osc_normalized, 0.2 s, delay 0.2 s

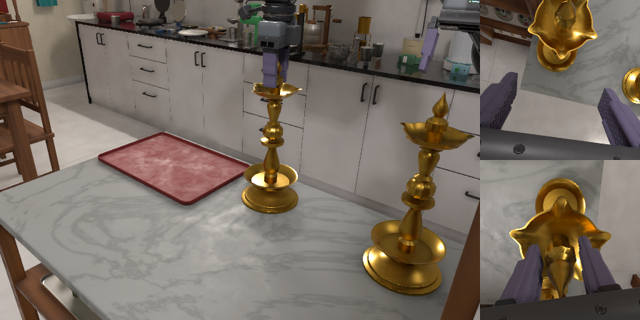R 487 37 305, 0 0 -100, -98 -19 0, 42. L 415 370 368, 41 4 -91, 8 -100 -1, 94. Base. Camera 1177 525 524, -68 -58 -44, -65 76 1

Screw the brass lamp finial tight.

[0.001, -0.002, 0.005, -0.001, 0.001, 0.687, 0.10, 0.000, 0.000, 0.000, 0.000, 0.000, 0.000, -1.00, 0.000, 0.000, 0.000]
